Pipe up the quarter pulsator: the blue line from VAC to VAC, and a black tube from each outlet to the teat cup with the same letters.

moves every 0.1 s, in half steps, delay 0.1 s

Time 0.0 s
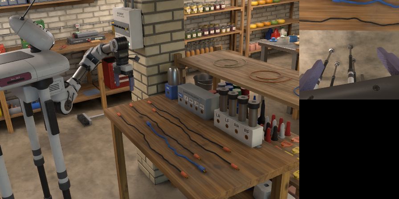C522 R459643643501600500566499425110e409617712

hold
R500496500
R500484500e500484500
R500468500e500468500
R500456500e500458500
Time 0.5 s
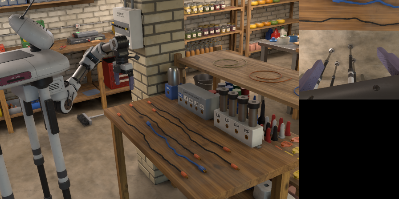C522 R459641643501600500566499425110e409616712

R500448500e500454498
R500450500e500454498
R500458500e500458500
R500460500e500458500
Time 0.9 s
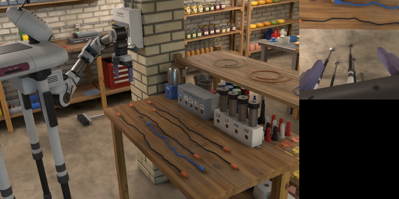C522 R459630643501600500566499425110e409606712

R500458500e500458500
R500460500e500458500
R500460500e500460500
R500462500e500462500
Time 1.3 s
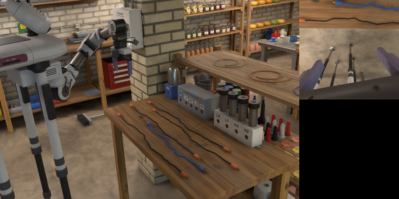C522 R459621643501600500566499425110e409597712

R500472500e500466502
R500486500e499478504
hold
R500500500
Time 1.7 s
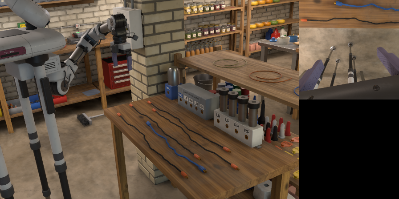C522 R459616643501600500566499425110e409590712

hold
hold
hold
B501498500
B503492500
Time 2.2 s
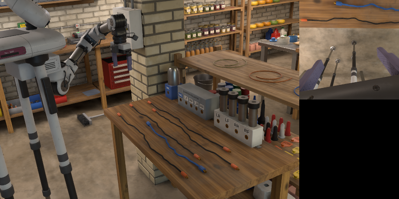C522 R459616643501600500566499425110e409590712

B505485500
B507479500
B509474500
B511469500
